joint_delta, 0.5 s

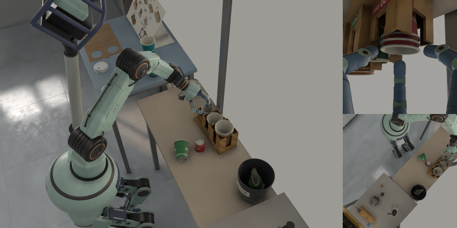R joints -41 34 100 -81 57 71, 523 231 109, 66 -43 -62, 72 59 36, 51, tips 0 -46 146, 42 25 146, 5 -3 135. Torso joints 148. Base. Camera 249 -868 1437, 5 63 -77, 99 -15 -6

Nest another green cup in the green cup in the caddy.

R505472485559488352499t500499500i499499500m500501500 B500500500
